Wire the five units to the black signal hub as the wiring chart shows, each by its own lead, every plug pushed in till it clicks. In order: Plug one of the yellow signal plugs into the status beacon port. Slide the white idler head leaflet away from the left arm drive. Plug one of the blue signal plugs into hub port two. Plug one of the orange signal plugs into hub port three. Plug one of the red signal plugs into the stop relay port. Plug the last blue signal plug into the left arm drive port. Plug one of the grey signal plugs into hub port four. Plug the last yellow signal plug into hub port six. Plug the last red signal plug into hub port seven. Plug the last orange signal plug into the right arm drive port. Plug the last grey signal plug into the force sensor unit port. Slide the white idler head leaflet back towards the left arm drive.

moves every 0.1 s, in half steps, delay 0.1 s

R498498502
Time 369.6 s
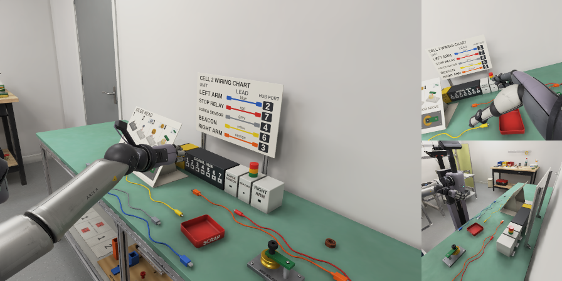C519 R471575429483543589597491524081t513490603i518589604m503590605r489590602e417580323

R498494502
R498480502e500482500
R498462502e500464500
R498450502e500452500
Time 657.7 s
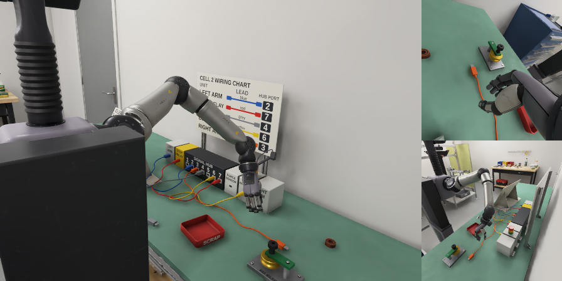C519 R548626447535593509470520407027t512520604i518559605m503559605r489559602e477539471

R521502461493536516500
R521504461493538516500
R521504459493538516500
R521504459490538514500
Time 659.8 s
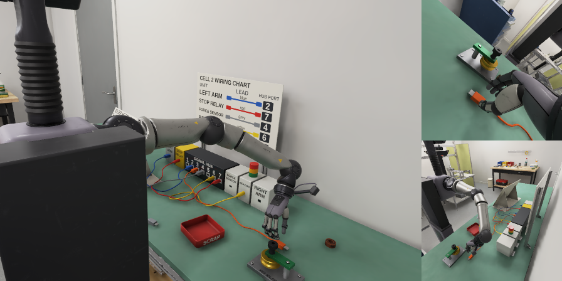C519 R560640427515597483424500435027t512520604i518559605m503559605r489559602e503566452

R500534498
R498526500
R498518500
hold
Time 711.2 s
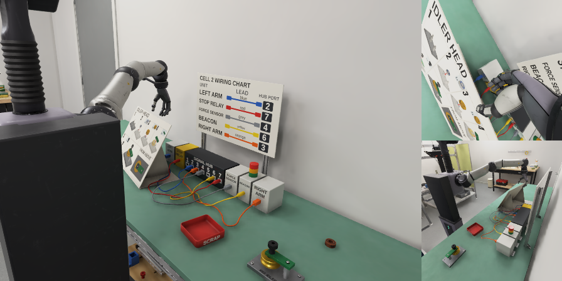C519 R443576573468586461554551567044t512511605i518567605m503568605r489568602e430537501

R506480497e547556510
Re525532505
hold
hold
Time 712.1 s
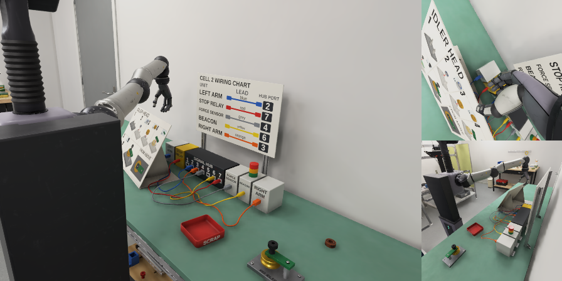C519 R444574573468586461554551567044t512511605i518567605m503568605r489568602e436544502

R500478459
R503472438504500497500
R504468422507500495500
R501468408510500490500
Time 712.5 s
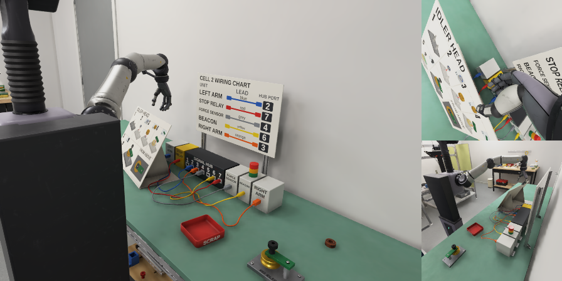C519 R444570566468587462555549568044t512511605i518567605m503568605r489568602e424521493

R497468397514500487500e421400405
R493470389517502485500
R491472390517502485500
R493478398515502485500
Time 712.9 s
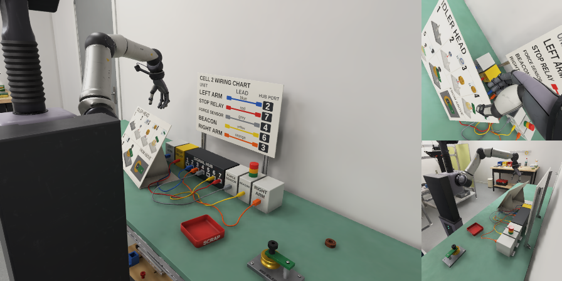C519 R443565548476593472559537572044t512511605i518567605m503568605r489568602e410504475

R495484421512500488500
R496490448509500492500
R497494472503500495500
hold
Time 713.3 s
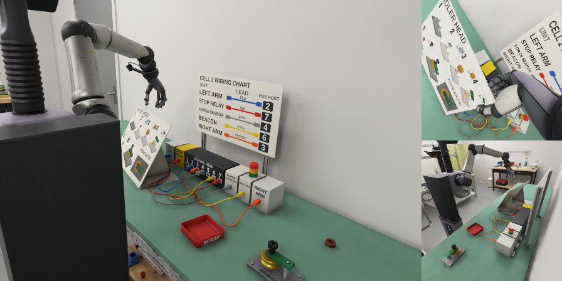C519 R443563537481596478561529574044t512511605i518567605m503568605r489568602e404499463

hold
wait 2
R500498498
R500498500
R498498500
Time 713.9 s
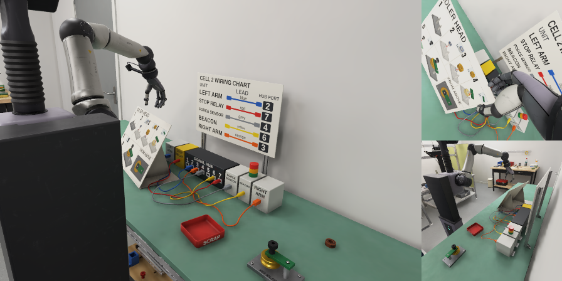C519 R443563537482596478561529574044t512511605i518567605m503568605r489568602e404499463

hold
hold
hold
hold
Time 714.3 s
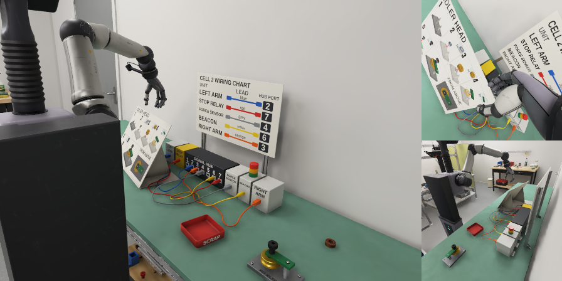C519 R443563537482596477561529574044t512511605i518567605m503568605r489568602e404499463

hold
hold
hold
hold
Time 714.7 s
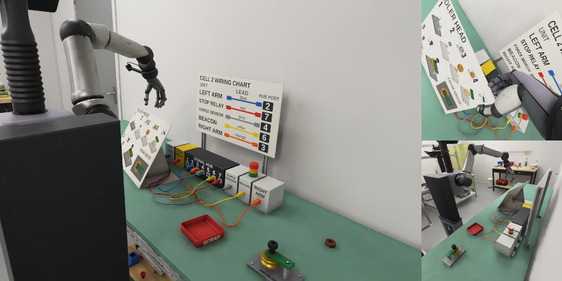C519 R443563537482596477561529574044t512511605i518567605m503568605r489568602e404499463

hold
hold
hold
hold
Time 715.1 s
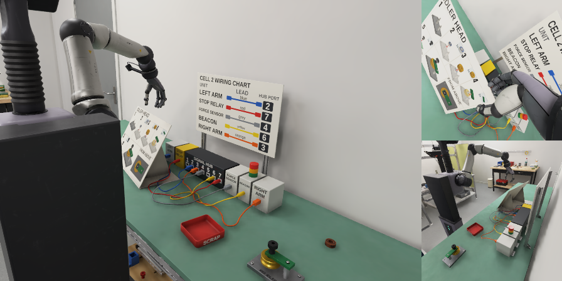C519 R443563537482596477561529574044t512511605i518567605m503568605r489568602e404499463

done
